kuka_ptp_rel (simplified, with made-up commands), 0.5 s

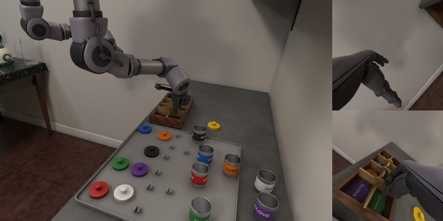R joints -8 4 87 33 -47 -44, 399 -229 53, 3 6 -100, 86 50 6, 0, tips 14 41 124, 21 56 126, 5 55 125, -12 43 55, -28 40 51. L joints -5 12 95 152 55 -158, 454 349 131, 1 45 -89, -96 -25 -14, 96, tips 15 12 123, 26 -105 124, 5 -106 125, -16 -106 122, -40 -102 103. Torso joints 702. Base. Camera -246 -786 503, 64 61 -47, 71 -70 5

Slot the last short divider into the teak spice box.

R: PTP_REL {A1 0.87, A2 -0.07, A3 -3.11, A4 1.16, A5 1.83, A6 -1.78}
R: GRIP(0.2)
